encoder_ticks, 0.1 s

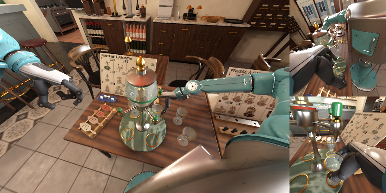R joints 79 81 -103 115 122 -20 -9, 405 -245 111, -19 58 -79, 94 34 1, 54, tips 16 7 124, 24 77 126, 6 75 126. L joints 81 20 -44 78 113 -115 -25, 420 105 328, -46 13 -88, 26 97 1, 34, tips 15 -13 111, 16 -81 111, 6 -43 74. Torso joints 280. Base. Camera 149 -36 573, 60 -30 -74, -45 -89 0
2950,2974,881,3360,3434,1818,1946,54,16,7,124,24,77,126,6,75,126,2975,2276,1542,2940,3339,738,1759,34,15,-13,111,16,-81,111,6,-43,74,280,0,0,2048

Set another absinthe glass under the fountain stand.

2950,2974,880,3359,3434,1819,1953,59,16,4,124,24,80,126,6,78,126,2975,2276,1542,2940,3339,738,1759,34,15,-13,111,16,-81,112,6,-43,74,280,0,0,2048
